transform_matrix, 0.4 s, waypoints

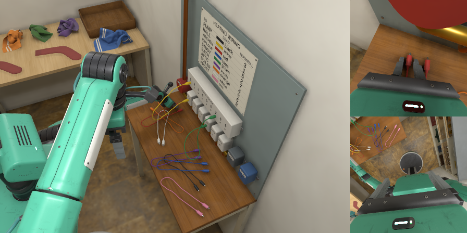R 347 5 1534, 0 0 -100, 0 -100 0, 110. L 607 782 816, 56 25 -79, 41 -91 0, 27. Base. Camera 417 -467 2110, 10 66 -74, 99 -16 -1
right matrix: 1.000 0.001 -0.002 0.347 0.001 -1.000 -0.001 0.005 -0.002 0.001 -1.000 1.534; gripper: 0.110
left matrix: 0.720 0.408 0.561 0.607 0.321 -0.913 0.252 0.782 0.615 -0.002 -0.788 0.816; gripper: 0.027
base: 0.000 0.000 0.000

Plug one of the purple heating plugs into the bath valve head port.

right matrix: 1.000 0.000 -0.002 0.348 0.000 -1.000 -0.001 0.005 -0.002 0.001 -1.000 1.533
left matrix: 0.721 0.409 0.559 0.608 0.322 -0.913 0.251 0.782 0.613 -0.001 -0.790 0.813; gripper: 0.000
